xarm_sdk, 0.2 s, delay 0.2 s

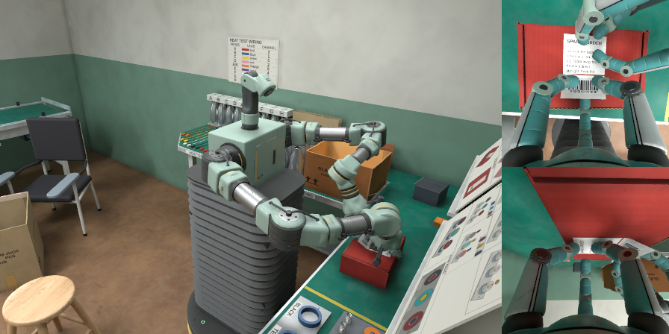R 581 16 91, -2 62 -79, -88 36 30, 23, tips 0 -19 146, 17 9 146, -17 10 147. L 506 29 97, 50 -3 -87, 48 -83 30, 27, tips 0 20 146, 17 -10 147, -22 -13 146. Base. Camera 756 -1010 801, -53 74 -41, 81 59 1
right.set_servo_cartesian([581.0, 15.8, 90.9, 158.9, 32.7, -124.0])
right.set_gripper_position(135)
right.move_thumb(0.0, -18.6, 146.2)
right.move_index(17.4, 9.0, 146.0)
right.move_middle(-17.0, 9.9, 146.5)
left.set_servo_cartesian([506.3, 29.1, 97.0, 161.0, -23.5, 37.9])
left.set_gripper_position(164)
left.move_thumb(0.0, 20.0, 146.2)
left.move_index(17.0, -10.0, 146.5)
left.move_middle(-21.8, -13.2, 146.3)
base.move(0.0, 0.0, 0.0)

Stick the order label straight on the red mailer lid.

right.set_servo_cartesian([581.1, 15.7, 84.8, 158.7, 32.4, -124.0])
right.set_gripper_position(190)
right.move_thumb(0.0, -29.6, 150.2)
right.move_index(20.5, 9.4, 148.1)
right.move_middle(-17.4, 10.0, 146.4)
left.set_servo_cartesian([499.4, 28.7, 98.6, 167.3, -14.9, 34.9])
left.set_gripper_position(148)
left.move_thumb(0.0, 19.4, 146.2)
left.move_index(16.7, -9.7, 146.0)
left.move_middle(-17.9, -10.1, 146.3)
